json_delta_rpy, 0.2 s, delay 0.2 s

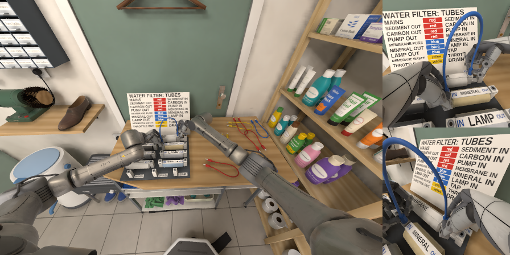R 712 129 927, -25 49 -84, 90 44 -1, 1, tips 18 38 121, 19 63 123, 7 48 68, -11 47 60. L 635 216 928, 11 -50 -86, -96 -27 3, 0, tips 18 -40 121, 20 -64 123, 7 -49 68, -11 -46 60. Base. Head 3 43. Camera 134 6 1535, 73 4 -69, 6 -100 0

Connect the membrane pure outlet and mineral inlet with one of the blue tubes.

{"right": {"position": {"x": 0.8, "y": 0.3, "z": 3.7}, "grip": 0.02, "thumb": {"thumb_x": 0.0, "thumb_y": -8.1, "thumb_z": 2.0}, "index": {"index_x": -1.2, "index_y": 7.9, "index_z": 3.0}}, "left": {"position": {"x": 0.6, "y": 0.0, "z": 2.8}, "grip": 0.01, "thumb": {"thumb_x": -2.0, "thumb_y": 8.1, "thumb_z": 2.1}, "index": {"index_x": -1.0, "index_y": -7.1, "index_z": 2.1}}}
